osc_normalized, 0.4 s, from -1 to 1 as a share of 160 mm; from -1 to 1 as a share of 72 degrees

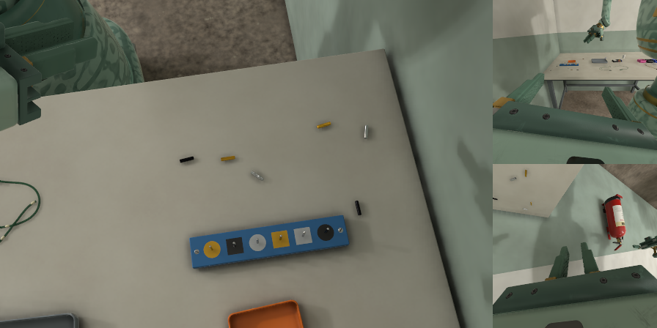R 228 -443 251, 72 43 -54, -55 83 -7, 24. L 358 107 233, -7 -99 -8, -96 9 -26, 110. Camera 325 -744 658, 7 31 -95, 96 -27 -2

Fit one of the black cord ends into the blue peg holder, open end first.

[0.275, -0.142, -0.382, -0.370, -0.125, 0.270, 0.56, 0.000, 0.000, 0.000, 0.000, 0.000, 0.000, -1.00]
